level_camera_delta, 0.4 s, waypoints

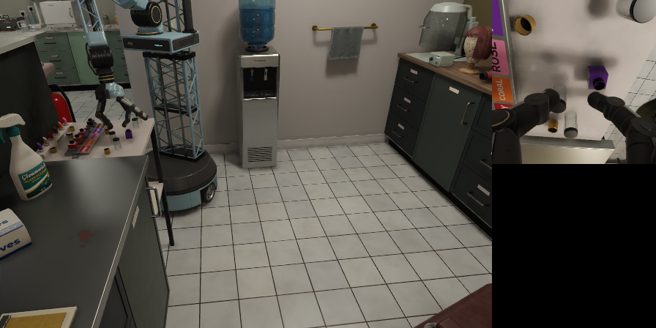R -575 552 1335, 9 98 -19, 97 -4 23, 35, tips 0 -31 175, 30 123 159, 0 28 178, -30 125 157. Base. Camera 1486, -1 50 87, 100 2 0

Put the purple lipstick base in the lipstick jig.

R536510512500497499501t500500500i500503497m500499500r500500501
